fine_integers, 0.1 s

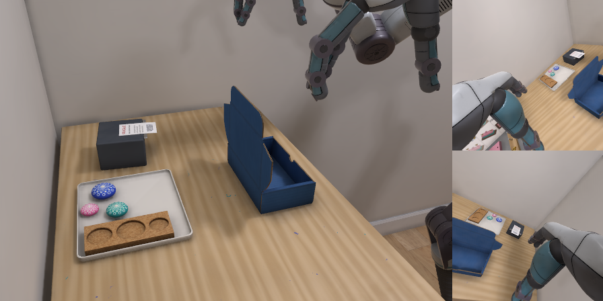R 674 -163 1126, 1 0 -100, 100 0 1, 119, tips 21 -14 152, 30 130 154, 6 130 155. L 633 333 1154, 1 0 -100, -100 0 -1, 119, tips 22 14 152, 30 -130 154, 6 -130 154. Base. Camera 849 782 1321, -6 -86 -50, -100 7 1
67433,-16324,112619,22153,22161,100,11900,2126,-1355,15192,2996,12957,15361,573,13026,15452,63296,33329,115371,-22171,22169,-142,11900,2150,1368,15189,2988,-12968,15357,578,-13017,15447,0,0,0

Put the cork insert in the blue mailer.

67420,-16312,112120,22199,22208,10,11900,2124,-1353,15192,2996,12954,15362,572,13022,15453,63332,33314,114910,-22222,22220,-7,11900,2151,1368,15189,2989,-12967,15357,578,-13017,15447,-4,1,-1
